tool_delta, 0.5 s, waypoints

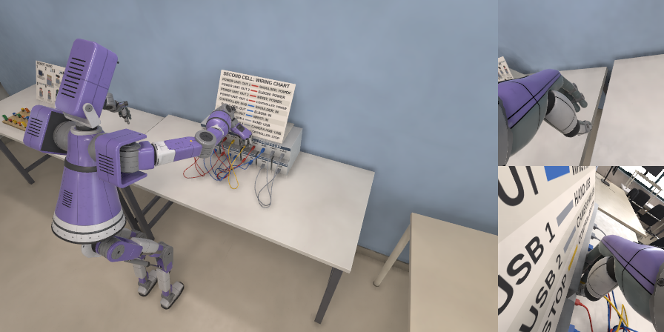R -46 986 1201, 5 100 8, 86 0 -51, 5, tips 8 33 124, 24 52 125, 5 55 124, -10 43 56. L -727 920 1366, 9 99 4, 22 2 -98, 25, tips 15 -27 125, 23 -67 126, 6 -67 125, -10 -40 66. Base. Camera 1113, -2 69 72, 100 3 0

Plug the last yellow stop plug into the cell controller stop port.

R510495506500502499495t511533484i496485493m500486493r500500500 L502499501500500500501t500501500r500500500
